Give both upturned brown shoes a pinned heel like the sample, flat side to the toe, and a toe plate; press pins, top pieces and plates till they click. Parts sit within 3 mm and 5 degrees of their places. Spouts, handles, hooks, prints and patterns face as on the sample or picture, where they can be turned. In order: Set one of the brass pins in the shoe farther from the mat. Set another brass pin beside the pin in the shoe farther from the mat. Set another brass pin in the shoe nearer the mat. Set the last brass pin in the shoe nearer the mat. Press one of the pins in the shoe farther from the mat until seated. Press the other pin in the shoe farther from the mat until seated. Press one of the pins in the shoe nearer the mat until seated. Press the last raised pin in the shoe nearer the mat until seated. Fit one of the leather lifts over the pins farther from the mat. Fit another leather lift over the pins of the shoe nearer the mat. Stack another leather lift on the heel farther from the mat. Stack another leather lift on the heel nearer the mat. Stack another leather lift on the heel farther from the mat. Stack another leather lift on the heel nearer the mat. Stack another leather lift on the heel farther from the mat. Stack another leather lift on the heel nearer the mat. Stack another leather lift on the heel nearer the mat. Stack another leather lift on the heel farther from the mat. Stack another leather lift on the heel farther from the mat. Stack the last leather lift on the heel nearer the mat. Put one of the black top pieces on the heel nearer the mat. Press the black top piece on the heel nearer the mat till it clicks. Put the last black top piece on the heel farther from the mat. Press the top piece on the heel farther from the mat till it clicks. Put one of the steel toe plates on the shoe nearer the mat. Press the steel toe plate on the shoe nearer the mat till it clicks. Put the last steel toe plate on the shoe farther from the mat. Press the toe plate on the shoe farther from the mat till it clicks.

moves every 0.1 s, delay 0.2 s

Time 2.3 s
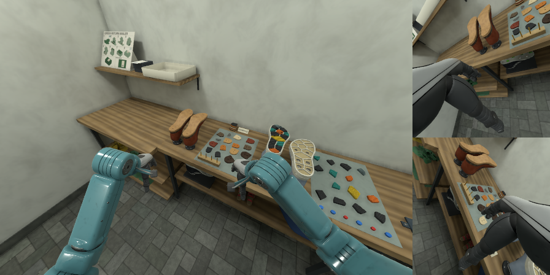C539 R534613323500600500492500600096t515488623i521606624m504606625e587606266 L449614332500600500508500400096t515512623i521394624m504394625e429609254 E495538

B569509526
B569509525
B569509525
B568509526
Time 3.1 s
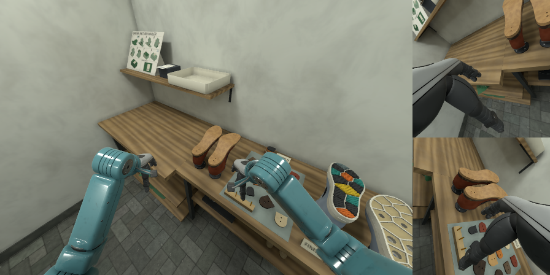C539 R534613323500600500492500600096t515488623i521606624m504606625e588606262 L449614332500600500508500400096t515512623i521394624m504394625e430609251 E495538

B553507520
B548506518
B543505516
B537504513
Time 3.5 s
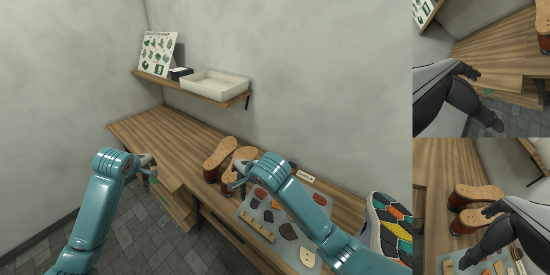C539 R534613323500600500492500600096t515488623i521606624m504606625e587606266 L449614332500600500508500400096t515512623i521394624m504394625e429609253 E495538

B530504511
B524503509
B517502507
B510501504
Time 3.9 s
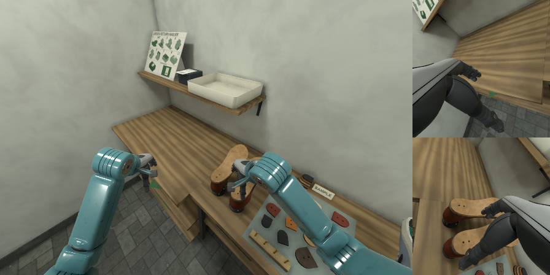C539 R534613323500600500492500600096t515488623i521606624m504606625e587606264 L449614332500600500508500400096t515512623i521394624m504394625e429609252 E495538

hold
hold
hold
hold
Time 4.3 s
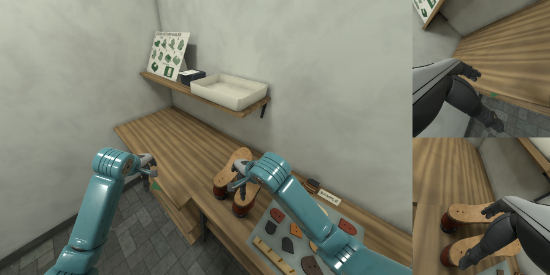C539 R534613323500600500491500600096t515488623i521606624m504606625e587606266 L449614332500600500508500400096t515512623i521394624m504394625e429609254 E495538

hold
R500501500 L500501500
R500506500e492511496 L500506500e502506500
R500513500e484523492 L500513500e504514501
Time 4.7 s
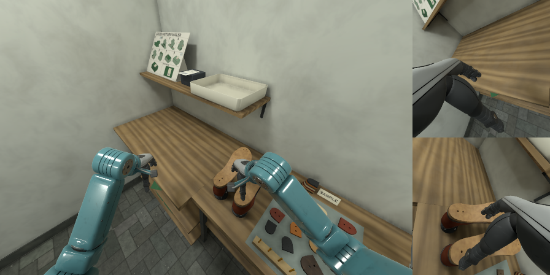C539 R534613323500600500491500600096t515488623i521606624m504606625e587606266 L449614332500600500508500400096t515512623i521394624m504394625e429609254 E495538

R500515500e482527492 L500515500e505518501
R500510500e483521493 L500510500e505513501
R500503500e486511494 L500503500e504506501
Re492503497 L500499500
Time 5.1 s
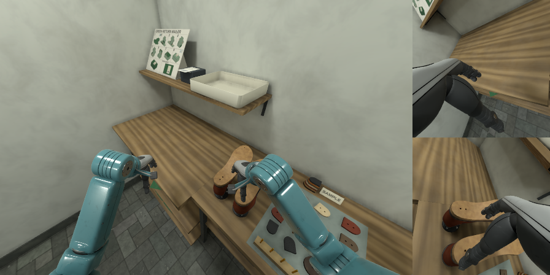C539 R534613322500600500491500600096t515488623i521606624m504606625e582608262 L449615330500600500508500400096t515512623i521394624m504394625e430609252 E495539

hold
hold
hold
E495502
E473508
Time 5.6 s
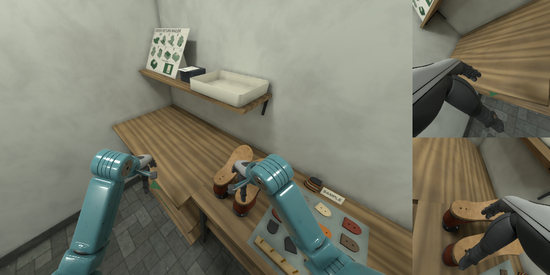C539 R534613322500600500492500600096t515488623i521606624m504606625e578611260 L449614330500600500508500400096t515512623i521394624m504394625e431610252 E495538

E441517
E410525
E392531
E392531
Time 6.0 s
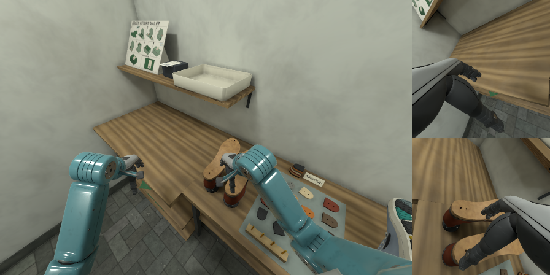C542 R514611326500600500471500596096t515488623i521606624m504606625e569610275 L429613317500600500529500404096t515512623i521394624m504394625e427609237 E483542

E411526
E444516
hold
hold
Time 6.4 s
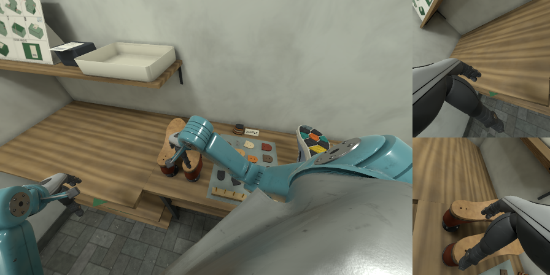C548 R476609324500600500437500578096t515488623i521606624m504606625e546607298 L400610284500600500563500422096t515512623i521394624m504394625e429606209 E461548

hold
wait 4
Ri499500500m500493500
Ri497500500m500467494
Ri495500500m501444473
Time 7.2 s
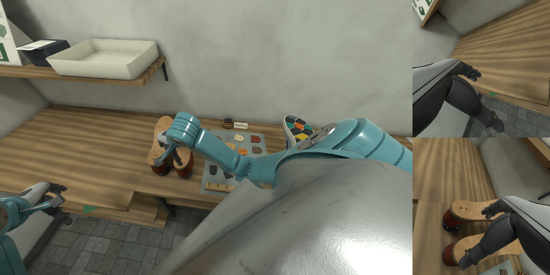C549 R470608323500600500433500574096t515488623i521606624m504606625e542607301 L397610278500600500567500426096t515512623i521394624m504394625e430606205 E458549

Ri495500500m502449457
Rm502472460
Rm501491477
hold
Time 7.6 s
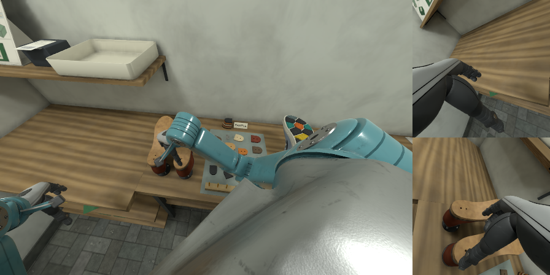C549 R470608323500600500433500574075t515488623i517605624m505552601e542607301 L397610278500600500567500426096t515512623i521394624m504394625e430606205 E458549

Rm500499495
Rm500500496
hold
hold
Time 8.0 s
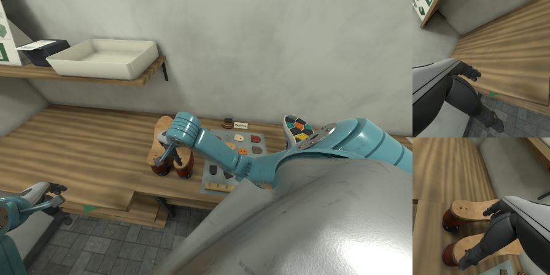C549 R470608323500600500433500574071t515488623i515605624m506543576e542607301 L397610278500600500567500426096t515512623i521394624m504394625e430606205 E458549

hold
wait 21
R510497506500498500500t500504501i500490501
R520494513500494500500t500510501i500485501
R528493516500487500500t500511501i500484496
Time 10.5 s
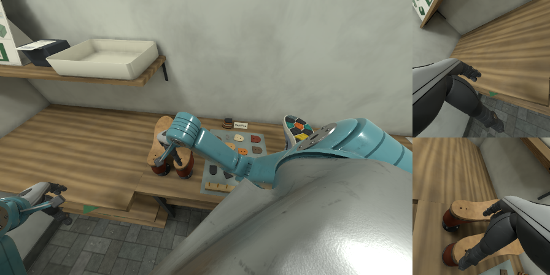C549 R472608324500600500432500573069t515489623i515603624m506543574e544607301 L397610278500600500567500426096t515512623i521394624m504394625e431606205 E458549

R532493517500480500500t500512500i500486488
R534496513500476500500t500510495i501487483
R536500509500475500500t500512488i501490487
R537504503500474500500t500512483i501490494
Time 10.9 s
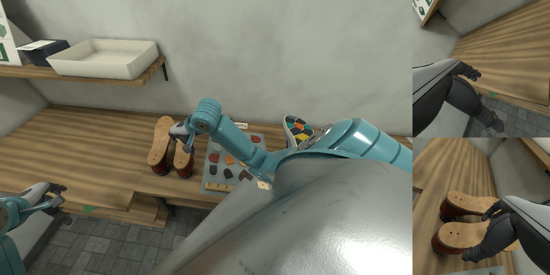C549 R483606330500600500417500556046t515502624i515583617m506543574e555604305 L397610278500600500567500426096t515512623i521394624m504394625e430606205 E458549

R536509497499474500500t500510487i501490499e545489492
R534513491499475500500t501511492i501488500e540490486
R531516487500475500500t501511497i500495500e536490484
R528518483500474500500t502511499i501495500e531490483
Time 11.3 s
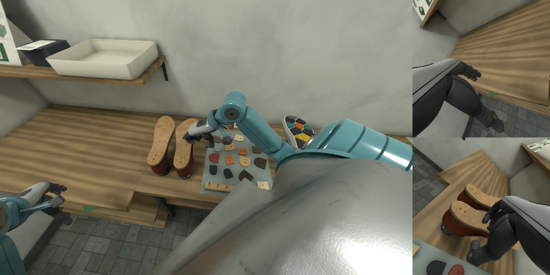C549 R499608330500600500402500521025t516516608i517569608m506543574e575599304 L397610278500600500567500426096t515512623i521394624m504394625e430606205 E458549

R527520481500474499500t501508500e526490484
R526521481500474499500t501506500e523490485
R526521481500474500500t499498499i500497498e520490487
R526520481500474500500t500505497i501490495m500500497e518490489
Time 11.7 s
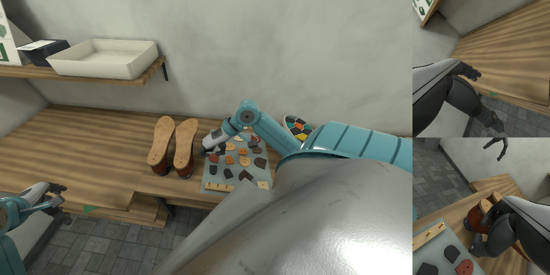C549 R511616323500600500401500483010t517529607i518564608m506543574e590595297 L397610278500600500567500426096t515512623i521394624m504394625e430606205 E458549

R526520481500474499500t500501500i499500500m500501500e515490492
R526521481500474499500i500502502m500500501
R525521480500475499500t500500502
R525521481500477499500i500502501m500500501
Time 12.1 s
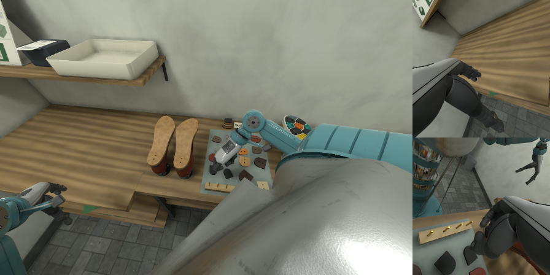C549 R522625314500600500415500447005t517532605i518559606m506544573e598591292 L397610278500600500567500426096t515512623i521394624m504394625e430606205 E458549

R524521483500480500500
R519519486500487500500
R514515489500494500500
R507509494
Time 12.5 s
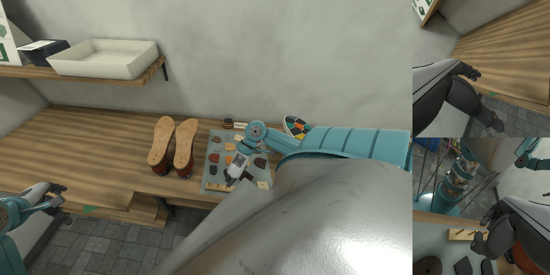C549 R533634306500600500436500423006t517532607i518563608m506543574e603586289 L397610278500600500567500426096t515512623i521394624m504394625e430606205 E458549

hold
hold
hold
R499504500500500499500
R498510500
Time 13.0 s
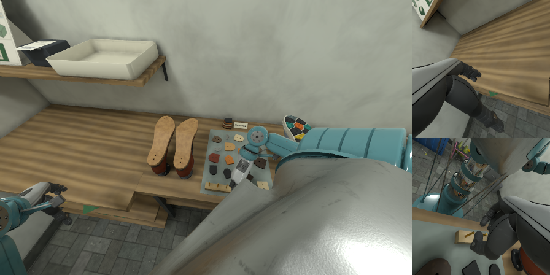C549 R536637304500600500439500421006t517532607i518563608m506544574e605585286 L397610278500600500567500426096t515512623i521394624m504394625e430606205 E458549

R499513501
R499513500
R499512500
R500511500
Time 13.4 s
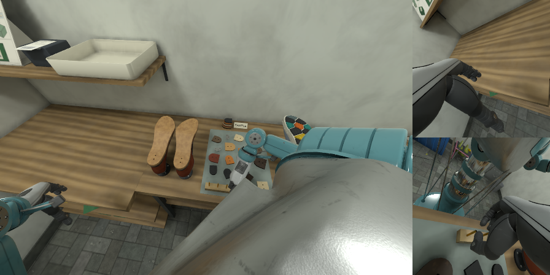C549 R535641304501600500439500421006t517532607i518563608m506544574e604586286 L397610278500600500567500426096t515512623i521394624m504394625e430606205 E458549

R500508500
R500505500
Re498503498
hold
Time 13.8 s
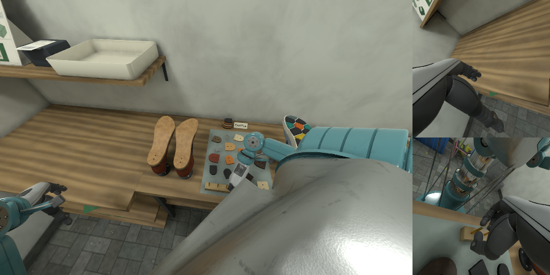C549 R535646304500600500439500421006t517532607i518563608m506544574e603588285 L397610278500600500567500426096t515512623i521394624m504394625e430606205 E458549

hold
hold
hold
hold
hold
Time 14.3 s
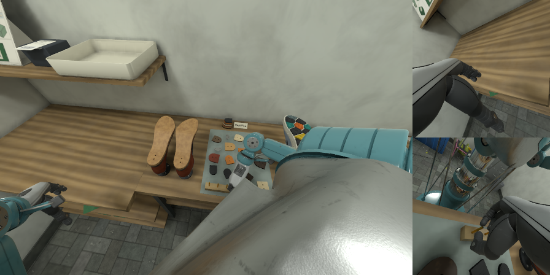C549 R535646304500600500439500421006t517532607i518563608m506544574e603588285 L397610278500600500567500426096t515512623i521394624m504394625e430606205 E458549

R501500499
hold
R500500500
hold
Rt500503500i500497500
Rt500505500i500495500
Ri500495500
Ri500495500
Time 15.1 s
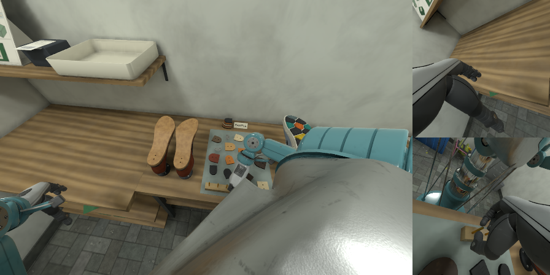C549 R535646304500600500439500421006t517532607i518562608m506544574e603588284 L397610278500600500567500426096t515512623i521394624m504394625e430606205 E458549

Ri501495500
Ri501495500
Rt501502499i501495499
R500499500t501499499i500499499
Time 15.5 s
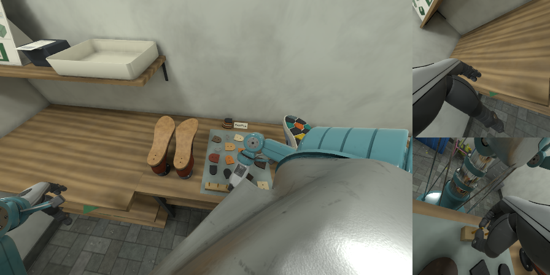C549 R535646304500600500439500421000t517537607i518556608m506543574e603588285 L397610278500600500567500426096t515512623i521394624m504394625e430606205 E458549

R500497500t500501498i500498498m500500498
R500494500t500501498m500500497
R500491500t500503499i500497499m500500497
R500488500m500500497
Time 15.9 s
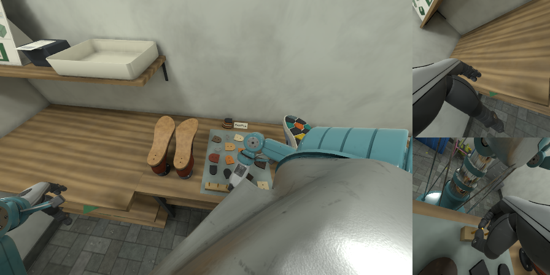C549 R535645304500600500439500421000t518536606i519554608m506544573e603588285 L397610278500600500567500426096t515512623i521394624m504394625e430606205 E458549

R499483501499500500500m500500497
R495475504m500500497
R490468509500502500500i500497499m500500497
R483462515500508501500m500500497
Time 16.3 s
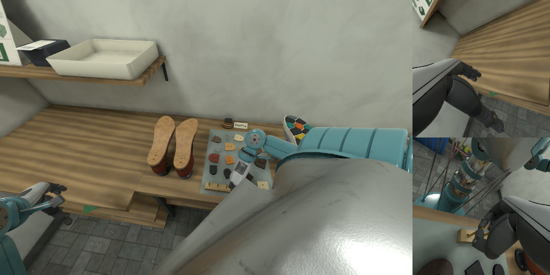C549 R535639305500600500439500421000t518537606i519553608m506544570e604586287 L397610278500600500567500426096t515512623i521394624m504394625e430606205 E458549

R478457519499513501500e489503521
R474456521499516501500e485503525
R471457521499517501500e483501528
R465462521499518501500
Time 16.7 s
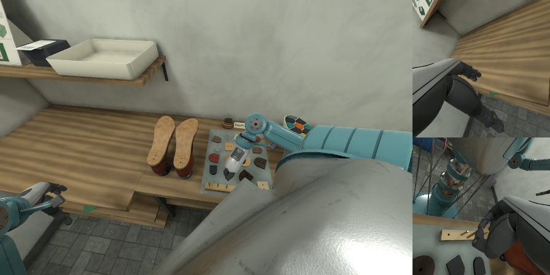C549 R528624310500600499431499428000t518537606i519553608m506544567e601586294 L397610278500600500567500426096t515512623i521394624m504394625e430606205 E458549

R459470519499518502500
R453480517499519502500
R449488514499519502500
R446496511499518502500e458514518
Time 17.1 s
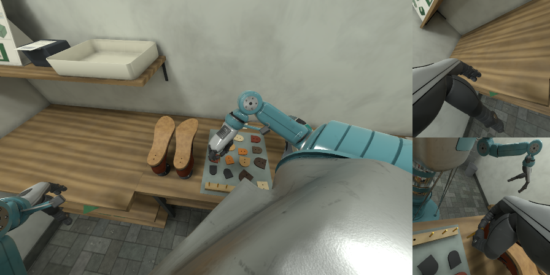C549 R513607319498600499414498448000t518537606i519553608m506544566e592586307 L397610278500600500567500426096t515512623i521394624m504394625e430606205 E458549

R444502509500518502500e454519511
R443506508500519502500e453519505
R444507507500519502500e453517501
R444507507500518503500e452515498
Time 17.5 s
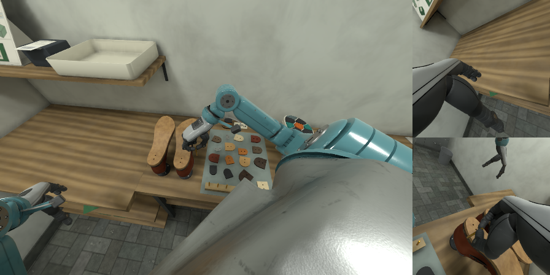C549 R487605325496600498403495477000t518537606i519553608m506544566e570593317 L397610278500600500567500426096t515512623i521394624m504394625e430606205 E458549

R445508507501518503500e452513495
R448509506501515502500
R453509505500512501500
R464510504500508501500
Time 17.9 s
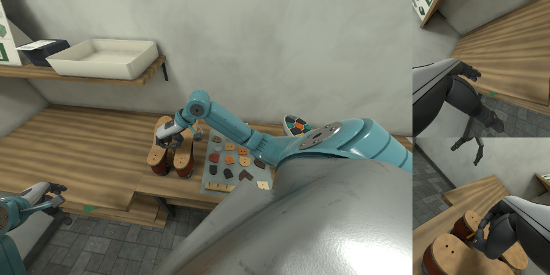C549 R464607328493600500400493504000t518537606i519553608m506544566e549597316 L397610278500600500567500426096t515512623i521394624m504394625e430606205 E458549

R475510503
R487507501
hold
hold
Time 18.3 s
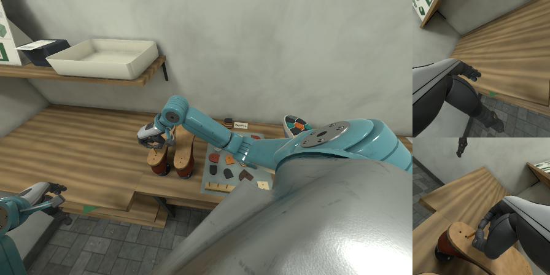C549 R450611330492600500401492513000t518537606i519553608m506544566e540598315 L397610278500600500567500426096t515512623i521394624m504394625e430606205 E458549

hold
R500501500501500501500
R501503501501500503500i501497498
R501505501500500503500
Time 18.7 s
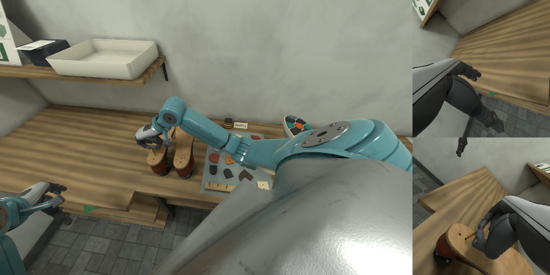C549 R449611330492600500401492513000t518537606i519553608m506544566e539598315 L397610278500600500567500426096t515512623i521394624m504394625e430606205 E458549

R500505500
R500505500
R500505499
R500505500
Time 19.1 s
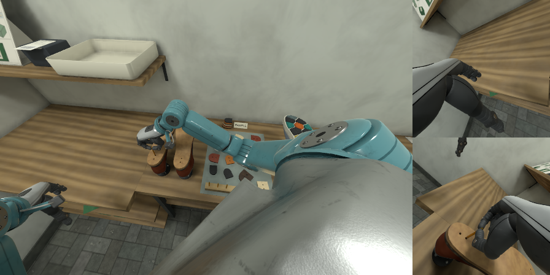C549 R449613330488599501402488513000t518537606i519553608m506544566e541599313 L397610278500600500567500426096t515512623i521394624m504394625e430606205 E458549

R500505500
hold
R500500500
hold
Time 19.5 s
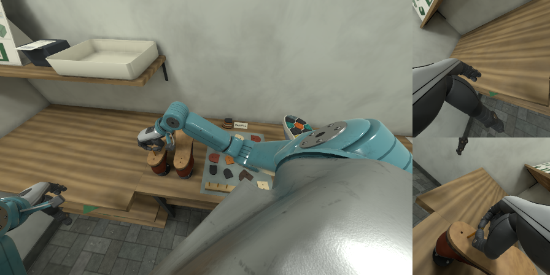C549 R449615330488599501402488513000t518537606i520552608m506544566e542599313 L397610278500600500567500426096t515512623i521394624m504394625e430606205 E458549

hold
hold
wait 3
R500500499t500501500i500499499
Rt500499500i500501500
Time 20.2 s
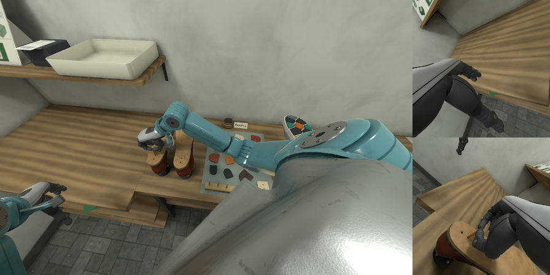C549 R449614330488599501401488513000t518537606i520552608m506544566e542599313 L397610278500600500567500426096t515512623i521394624m504394625e430606205 E458549

hold
Rt500498500i500502500
Rt500497500i500502500
Rt500495500i500504500
Rt500495501i499508500m500500504
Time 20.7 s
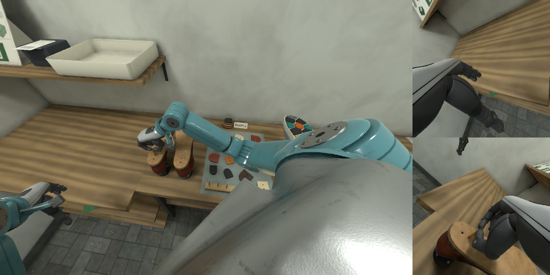C549 R449614330488599501401488513000t517535606i519554608m506544566e542599313 L397610278500600500567500426096t515512623i521394624m504394625e430606205 E458549

Rt500498500m500500506
Rm500500506
Ri499501500m500500504
R500498500
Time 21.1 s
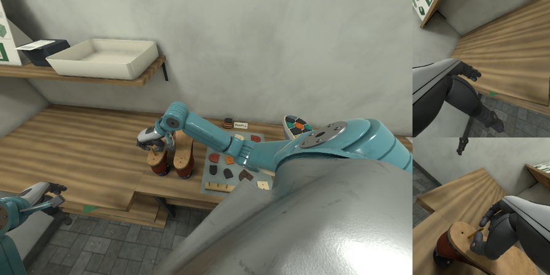C549 R449614330488599501401488513007t517531607i519561608m506543570e542599313 L397610278500600500567500426096t515512623i521394624m504394625e430606205 E458549

R501495500
R505489499m500500501
R512483497500499500500
R526488492500495499500
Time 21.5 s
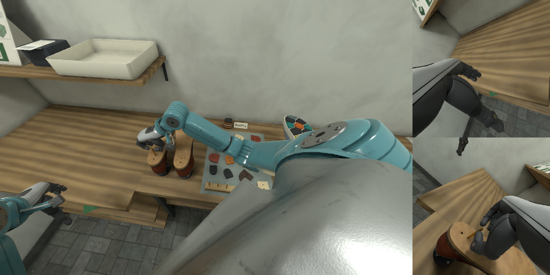C549 R449614330489599501401488513007t517531606i518563608m506543573e542599313 L397610278500600500567500426096t515512623i521394624m504394625e430606205 E458549

R541501487500488499500
R551512484500481498500
R556517483500477497500
R558521482500475497500e556489495
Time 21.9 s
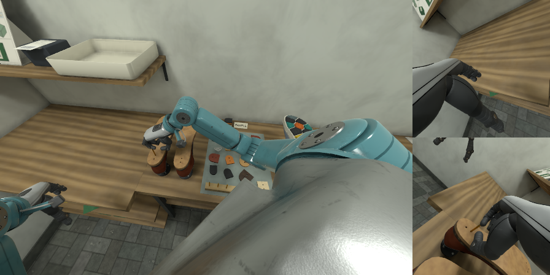C549 R460610327489599500401489504006t517531606i518563608m506543574e551598315 L397610278500600500567500426096t515512623i521394624m504394625e431606205 E458549

R558523481500473497500e553486493
R557524481501473497500e549481492
R557525482501473497500e545478492
R557525482501474497500e541476492
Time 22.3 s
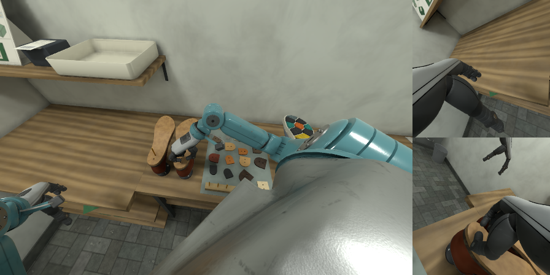C549 R485618319493600498405493468006t517531606i518563608m506543574e575594313 L397610278500600500567500426096t515512623i521394624m504394625e430606205 E458549

R556525482501474497500e537475492
R551523484501477497500e530476492
R544521486501481498500e524479492
R534519489501488498500e519485492
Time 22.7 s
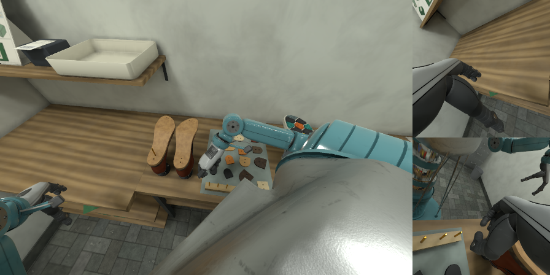C549 R509628311498600499424497435006t517531606i518563608m506543574e594584309 L397610278500600500567500426096t515512623i521394624m504394625e430606205 E458549

R524516492501494499500
R513510496
R505504499
hold
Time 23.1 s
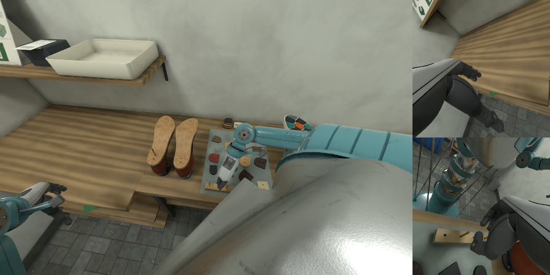C549 R525637305500600500439500421006t517531606i518563608m506543574e603576304 L397610278500600500567500426096t515512623i521394624m504394625e430606205 E458549

hold
hold
hold
R500504500
R499509500
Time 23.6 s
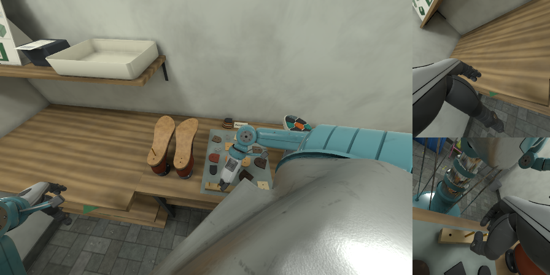C549 R526638305500600500439500421006t517531606i518563608m506543574e603576304 L397610278500600500567500426096t515512623i521394624m504394625e430606205 E458549

R499512500
R500512500
R500511500
R500510500
